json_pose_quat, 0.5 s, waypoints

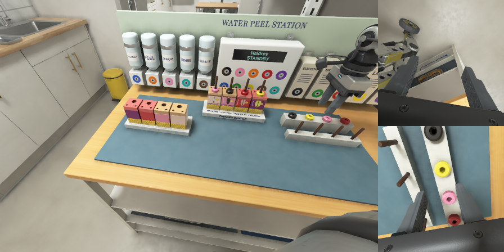R 357 -615 116, 0 1 -100, 87 -50 0, 42. L 200 420 255, 0 0 -100, 95 33 0, 64. Base. Head -20 45. Camera 116 -28 445, 67 -24 -71, -34 -94 0
{"right": {"position": [0.357, -0.615, 0.116], "rotation": [0.003, -0.866, -0.500, -0.001], "gripper": 0.042}, "left": {"position": [0.200, 0.420, 0.255], "rotation": [0.001, 0.581, 0.814, -0.002], "gripper": 0.064}, "base": [0.000, 0.000, 0.000], "head": [-0.349, 0.784]}

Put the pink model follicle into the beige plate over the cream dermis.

{"right": {"position": [0.344, -0.653, 0.090], "rotation": [0.000, -0.866, -0.501, 0.001]}, "head": [-0.347, 0.784]}
